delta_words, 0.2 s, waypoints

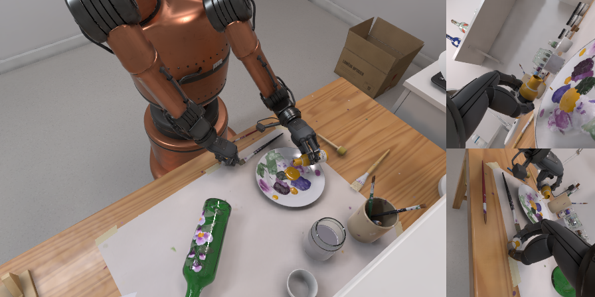R 10 723 469, 0 100 0, 97 0 -26, 18, tips 13 24 104, 20 55 105, 5 54 104, -8 36 47. L 247 670 442, 43 69 -59, -19 70 69, 28, tips 13 -19 104, 20 -59 105, 6 -60 105, -8 -36 47. Camera 1490, 0 82 58, 100 0 0

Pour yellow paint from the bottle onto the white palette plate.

R close 15t501513496i499492498m500494498r500500500 L right 0 close 15t502484496i499508498m500509497r500500500
